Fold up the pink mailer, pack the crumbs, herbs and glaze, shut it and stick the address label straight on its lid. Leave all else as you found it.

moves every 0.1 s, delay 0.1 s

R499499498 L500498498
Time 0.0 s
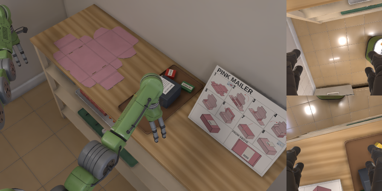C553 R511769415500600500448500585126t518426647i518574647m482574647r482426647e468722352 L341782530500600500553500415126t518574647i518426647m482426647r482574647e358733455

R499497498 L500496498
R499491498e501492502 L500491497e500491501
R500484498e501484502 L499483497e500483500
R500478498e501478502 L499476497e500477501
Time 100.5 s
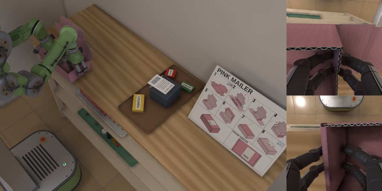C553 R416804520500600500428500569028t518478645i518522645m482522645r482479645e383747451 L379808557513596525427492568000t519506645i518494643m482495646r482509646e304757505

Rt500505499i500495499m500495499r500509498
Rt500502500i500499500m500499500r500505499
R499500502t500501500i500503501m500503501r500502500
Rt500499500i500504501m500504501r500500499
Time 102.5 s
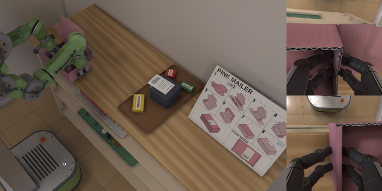C553 R418804518485598514430480568004t518490643i518510643m482510643r482491642e383749447 L379808557513596525427492568000t519506645i518493643m482495646r482508646e304757505

Rt500518490i500475486m500475486r500528483
R501500500i500474485m500474485
Rt500519489i500473484m500472484r500529482
R502500499503500504500i500472483m500471483r500530481
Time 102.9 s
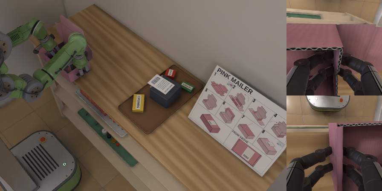C553 R418804518485598514430480568003t518491643i518510643m482511643r482491642e383749447 L379808557513596525427492568000t519506645i518493643m482495646r482508646e304757505

R503499498509500509500t500520488i500471482m500471482r500531480
R503499497512500512500t500521488i500470481m500469481r500531479
R504499497512500512500t500521487i500468479m500467479r500532478
R503498498509500509500i500466477m500465476r500533477e503510497 Le495502497
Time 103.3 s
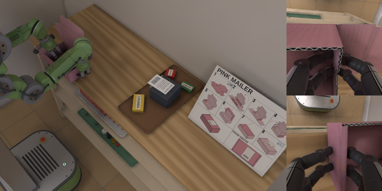C553 R419804518473593526433462564004t518492642i518512644m482512644r482492642e384750445 L379808557513596525427492568000t519506645i518493643m482495646r482508646e304757505

R502498499505500505500t500520487i500463474m500463473r500533477
R502498499i500462472m500461471r500534476
hold
hold
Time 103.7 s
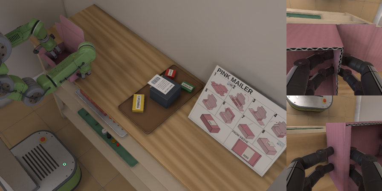C553 R419804518468589532436455562003t518493642i518513645m482513645r482492642e384752444 L379808557513596525427492568000t519506645i518493643m482495646r482508646e304757505

R500500501496500496500 Lt499481491i500523489m500526485r500472484
R498501503490500491500 Lt499472482i500536476m500538471r500460470
R497502504488499489500 Lt499467478i500540470m500542464r500455463
R498504503489499489500 Lt500474485i500532480m500535475r500464475
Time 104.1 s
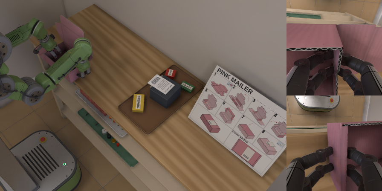C553 R419804518478595522432468566003t518492642i518511644m482512644r482492642e384752445 L379808557513596525427492568000t519506645i518494643m482495645r482508646e304757505

R498506503489500490500i500465475m500464474r500534477 Lt500491496i500512495m500513494r500487494
R498508503489500490500 Lt500501500i500500501m500499500r500501500
R498510502490500490500t500522487i500466477m500466476 Lt500502500i500499500m500499500r500502500
R499510502491500492500i500467479m500466478 Lt500502500i500498500m500498500r500501500
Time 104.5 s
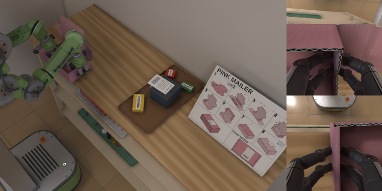C553 R418805518494600507428491569002t518491642i518509642m482510642r482491642e383751449 L379808557513596526427492568000t519507645i518492644m482494646r482510647e304757505

R499505501494500496500t500523485i500466477m500466477r500534476 Lt500503501i500498500m500498500r500501500
R500500500 Lt500504501i500497500m500497499r500502499
R500499500 Lt501505502i500497501m500498500
Lt501506503
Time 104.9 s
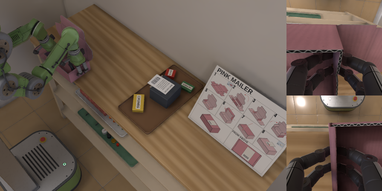C553 R418804519500600500428500570002t518490643i518509641m482509641r482491642e383750451 L379808557513596526427492568000t519507643i518491642m482492645r482512646e303757505

Li500497502r500501500
Lt500507504
Lt500508504i500496502
Li500496503
Lt501509505
R499500500 Lt501510505i500495503
Lt501510505
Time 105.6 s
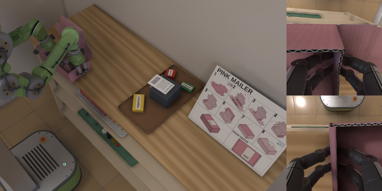C553 R418804518500600500428500570002t518490643i518509641m482509641r482491642e383750451 L379808557513596526427492568001t519508644i518491643m482491646r482513646e303757505

Lt501511505i500494503
hold
Lt500512505
Rt500513494i500482491m500481491r500520490 Li500494503
Rt500501500i500499500m500499500r500501500 Lt500513506i500493504
R500493500t500499500i500501500m500501500r500499500
R500480500t500499500i500501500m500501500
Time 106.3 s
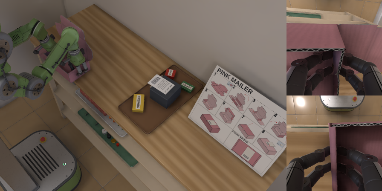C553 R418804518500600500428500570004t518489643i518509642m482510642r482490643e383750451 L379808557513596526427492568002t519508644i518491643m482491646r482513646e303757505

R501470500t500499499i500501499m500501499r500499499 Li500492503
R502466501t500497500i500500499m500500499r500498500 Lt500513505
R507472497m500498498r500497500 Li500491503
R514484489i500494497m500494497 Lt500512504i500490504
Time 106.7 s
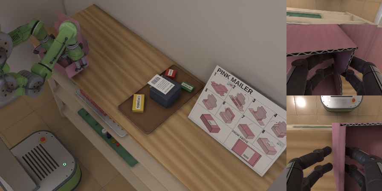C553 R418793519500600500428500570015t518488643i518518644m482518644r482488643e384747452 L379808557514596525427492568002t519510645i518491643m482491646r482513646e304757505

R516496487i500488495m500489496
R512506491500500499500i500483494m500484494 Lt500509503i500494504
R507511496i500480493m500481493 Lt500504501
R505511498i500478491m500479492 Lt501502500i500500503
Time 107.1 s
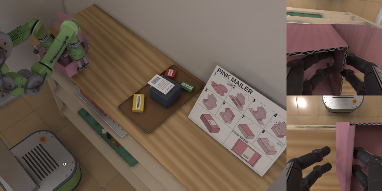C553 R421791516500600500428500569025t518486643i518526646m482526646r482486643e384746451 L380807557514596525427493568017t519516648i518483644m482491646r482513646e304757505

R505510498i500477490m500478491 Lt501501500i500502503
R505509498i500477490m500478491 Lt501500500i500503503
R505508498i500477490m500478491 Lt500497499i500498502m500503499r500497499
R506506498i500478490m500479491 Lt499492497i500504500m500507497r500492497
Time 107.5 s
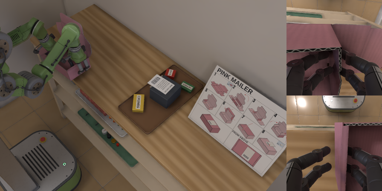C553 R421797516500600500428500569018t518486643i518520644m482519643r482486643e384748450 L380807557515596525427494568018t519516647i518483644m482491646r482513646e304757505

R506504497i500479490m500480491
Ri500480490m500481491 L496511499
R505496497i500480490m500482491 Lt500504502i500506503m500492502r500505502
R505491497 Lm500491502
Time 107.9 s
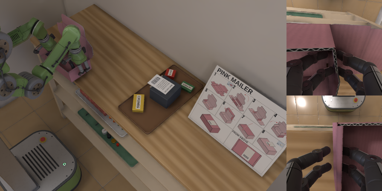C553 R421799516500600500428500569012t518486643i518514642m482514642r482486643e383749450 L380808557515596524427494568012t518509644i518481644m482493645r482510645e304757505

R505487497 Li500508504m500490502r500506502
R506485497 Li500510503m500497501r500502501
R506484498 Li500512502
R507482498 Li500514501m500502500r500499500
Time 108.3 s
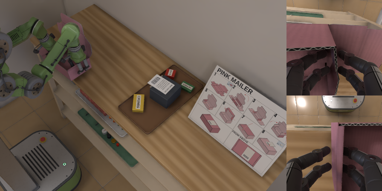C553 R420795515500600500428500569012t518486643i518513642m482513642r482486643e384748450 L380807556516596524427495568020t518514647i518478647m482484647r482515647e304757505

R507485498 Li500516500
R508490498m500484491 Li500519498
L493517501503500504500i500521497
Li500522496
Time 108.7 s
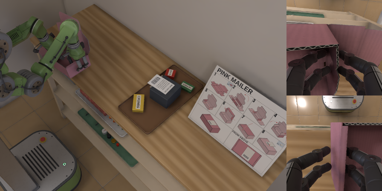C553 R420791516499600500428500569013t518486643i518515643m482514642r482486643e384746451 L380806556516596523427496568021t518514647i518477649m482486647r482514647e304757505

Ri500479489 Li500524495
R507500497i500479488 Li500525494
R507506498i500478488m500482490 Li500526493
R507512499 Li500527492
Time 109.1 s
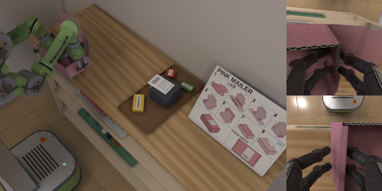C553 R420791516499600500428500569013t518486643i518515643m482515643r482486643e384746451 L380806556516596523426496568020t518514647i518478649m482486647r482514647e304757505

R505516500i500479488 Li500528492
R503517501 Li500529491
R501517502i500483490m500487493 Li500530490
R500514503i500486492m500490495 Li500531489
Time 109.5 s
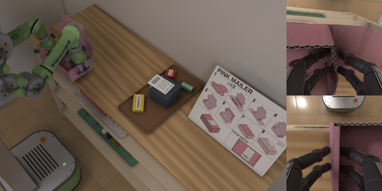C553 R421798515500600500428500569006t518486643i518508639m482508639r482486643e384749450 L381806556516596523426496567018t518514647i518479649m482486647r482514647e304757505

R499511504i500488493m500493496r500502500 Li500530489
R498508504t500494501i500496498m500501500r500495501 Li500529489
R498504503t500484502i500507503m500512504r500485503 Li500527489
R499501502t500483503i500513505m500518506r500482503
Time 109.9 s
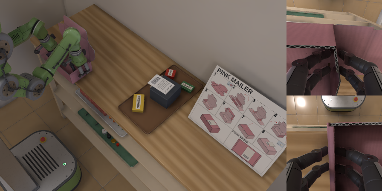C553 R420804517500600500428500570007t518484644i518507639m482507639r482484644e383750450 L381807556515596524426495567011t518514647i518487647m482486647r482514647e304757505

R499500502t500490502i500515505m500519506r500488502 Li500521491
R498501503i500515504m500515504r500495501 Lt500498499i500518491
R497501503i500513503 Li500517492
Ri500510502 Lt500497499i500515492
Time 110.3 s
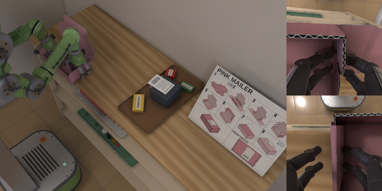C553 R419804518500600500428500570041t518468647i518525645m482528646r482468647e383750451 L380808556514596525426493567008t518516647i518492645m482486647r482514647e304757505

R498500502i500507501 Lt500496499i500514493
Ri500503500m500501500 Lt500495500i500513494
Ri500499500 Lt500495500i500512495
Lt500495499i500511495
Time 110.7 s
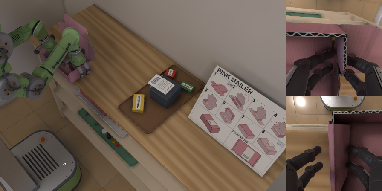C553 R419804518500600500428500569051t518468647i518535647m482532646r482468647e383751451 L380808556513596526426492567008t518516647i518492645m482486647r482514647e304757505

Ri500498500 Lt500495499i500510496
Li500509496
R499500501i500499500 Lt500495499
Li500508497
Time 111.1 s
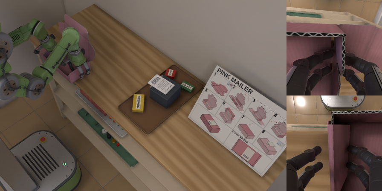C553 R419804518500600500428500569049t518468647i518533647m482532646r482468647e383751451 L380808557513596526427492567008t518515647i518491645m482486647r482514647e304757505

R499500501 Li500507498
Rm500500501 Li500507498
Li500506499
Rt500503500i500497500m500497500r500503500 Li500505499
R498501502t500504499i500494499m500494499r500506499
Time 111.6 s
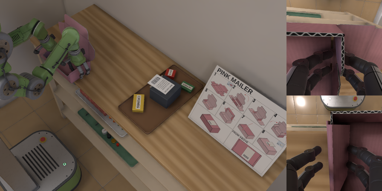C553 R419804518500600500428500569049t518468647i518533647m482533647r482468647e383751451 L380808557513596526427492567008t518514647i518490645m482486647r482514647e304757505

R498501504t500506499i500490498m500490498r500509498 Li500504500
R498501504t500506499i500490498m500490498r500509498 Li500503500
R498500503t500506499i500492498m500492498r500507498 Lt500496499i500502501
R499499500502501503500t500505499i500493499m500493499r500506499
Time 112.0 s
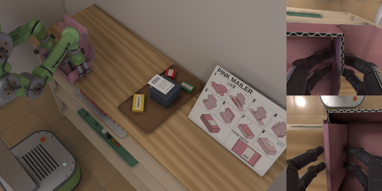C553 R418805519500600500428500569036t518474646i518526646m482525646r482476645e383751452 L380808557513596526427492568008t518514647i518490645m482486647r482514647e304757505

R501498498505501506500t500504500i500494499m500494499r500505500 Li500501501
R503499497507500506500t500504500i500493499m500493499r500506500 Lt500497499i500500502
R504499496507500506500t500505499i500492498m500492498r500507498 Lt500498499i500499502
R505499495506500506500t500506499i500490498m500490498r500509498 Li500498502
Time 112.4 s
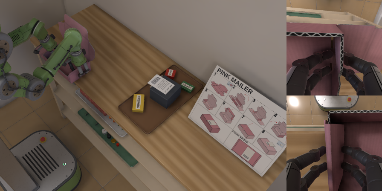C553 R418804519493600506429491570025t518480645i518521645m482521645r482481645e383751450 L380808557513596526427492568007t518513646i518490645m482486647r482514647e304757505

R505499496506500506500t500506499i500488497m500488497r500509498
R504499497t500505499i500486496m500486496r500508498 Lt501500500i500496503
Ri500485495m500485495r500508497
Rt500504499i500483494m500483494r500509497 Lt501501501i500495504
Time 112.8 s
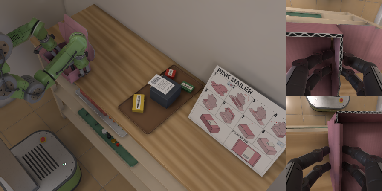C553 R419804518485598514430479568019t518486644i518521646m482521646r482486644e384752447 L380808557514596525427493568006t518511646i518490644m482486647r482514647e304757505

R503499498503500503500t500504498i500482493m500482493r500510496 Lt500502501i500494504
R504499497508500508500t500505498i500481493m500481493r500511496
R505498496512500511500t500506497i500480492m500480492r500512495 Lt500503501i500493505
R506498496512500511500i500478491m500478491r500512495 Lt500504501i500492505
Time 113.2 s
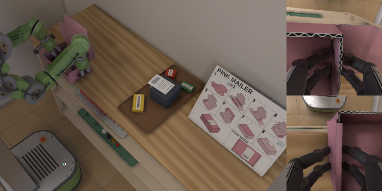C553 R419804518479596519432472567018t518487644i518521646m482521646r482487644e384752446 L379808557514596525427493568006t519511646i518489645m482486647r482514647e304757505

R505498496509500509500t500506498i500476490m500476490r500513495
R504497497506500505500t500506498i500474489m500474489r500513495 Lt500504501i500491505
R503498499500500499500i500472487m500472487r500514494 Li500490506
R501499502493499492500t500506497i500471486m500471486r500515493 Li500489506
